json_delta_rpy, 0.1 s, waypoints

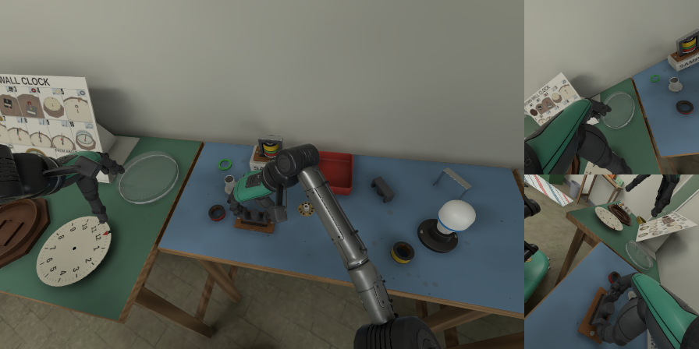R 464 -225 47, 0 -1 -100, 29 96 -1, 55, tips 15 10 124, 24 80 125, 6 80 125, -10 43 56, -22 42 51. L 470 51 191, 0 1 -100, -100 0 0, 96, tips 15 12 123, 21 -106 124, 4 -106 125, -13 -107 122, -28 -104 102. Base. Camera 136 -278 617, 61 3 -79, -8 -99 -10

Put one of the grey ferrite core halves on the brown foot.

{"right": {"position": {"x": 2.7, "y": 3.5, "z": -5.1}, "rotation": {"roll": 0.7, "pitch": -0.2, "yaw": 0.5}, "grip": 0.42, "thumb": {"thumb_x": 0.8, "thumb_y": 15.7, "thumb_z": -1.6}, "index": {"index_x": -0.8, "index_y": -8.8, "index_z": -1.0}, "middle": {"middle_x": -0.1, "middle_y": -8.9, "middle_z": -1.8}, "ring": {"ring_x": -0.5, "ring_y": -0.5, "ring_z": 0.6}, "little": {"little_x": 0.4, "little_y": 0.0, "little_z": -0.1}}, "left": {"position": {"x": -0.4, "y": -0.1, "z": 0.5}, "rotation": {"roll": -0.4, "pitch": -0.2, "yaw": 0.0}}}
